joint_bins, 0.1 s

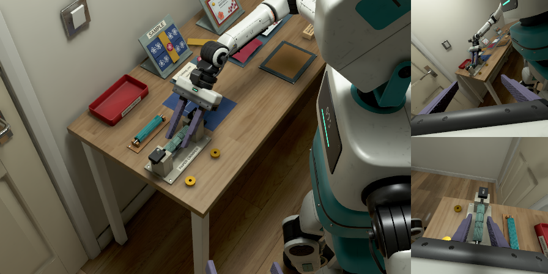R joints 48 70 -66 114 -94 38 -22, 478 -197 895, 39 57 -72, 82 -57 0, 44. L joints -18 44 40 123 121 -91 106, 317 251 1059, 23 -90 -37, -95 -12 -30, 128. Torso joints 389. Base. Camera 384 616 1956, 1 -61 -79, -100 -2 0

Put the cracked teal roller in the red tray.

128 128 128 128 128 128 128 8 128 128 128 128 128 128 128 255 128 128 128 128
